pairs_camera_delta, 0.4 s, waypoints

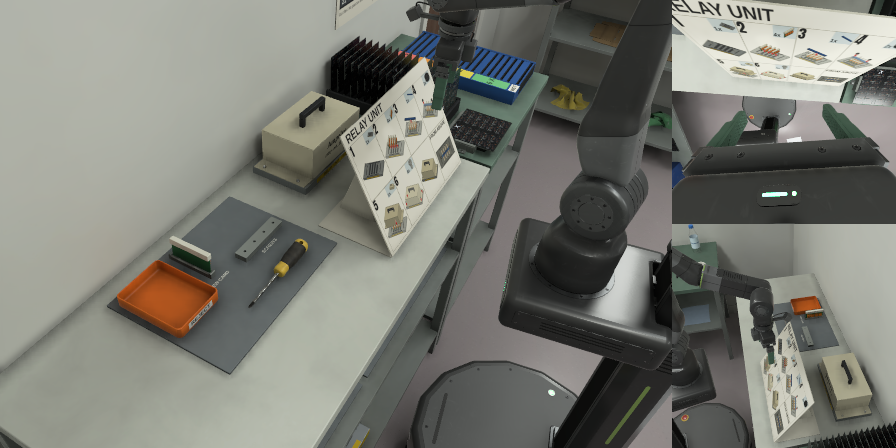R 224 -279 1225, -5 73 68, 34 -62 70, 110. Base. Camera 934, 5 -74 -68

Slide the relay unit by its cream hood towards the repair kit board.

position x=-1 y=+0 z=+0 rotation rx=+0.1 ry=+0.0 rz=+0.0 | base forward=+32 left=+45 turn_left=-8.5
